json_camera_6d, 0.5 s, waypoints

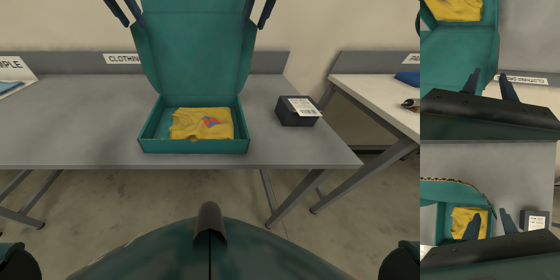R 119 -324 405, -10 33 94, 96 -20 17, 42. L -213 -328 401, 15 22 96, -96 -19 19, 43. Base. Head 0 45. Camera 363, 0 -71 -71
{"right": {"position": [0.119, -0.324, 0.405], "rotation": [-0.250, -0.921, 0.299, 0.963, -0.205, 0.175], "gripper": 0.042}, "left": {"position": [-0.213, -0.328, 0.401], "rotation": [-0.220, 0.958, -0.184, -0.964, -0.185, 0.189], "gripper": 0.043}, "base": [0.000, 0.000, 0.000], "head": [-0.001, 0.787]}

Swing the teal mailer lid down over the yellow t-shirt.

{"right": {"position": [0.118, -0.312, 0.425], "rotation": [-0.261, -0.919, 0.296, 0.960, -0.213, 0.184], "gripper": 0.042}, "left": {"position": [-0.210, -0.318, 0.424], "rotation": [-0.226, 0.957, -0.184, -0.962, -0.190, 0.195], "gripper": 0.043}, "base": [0.000, 0.000, 0.000], "head": [-0.001, 0.787]}
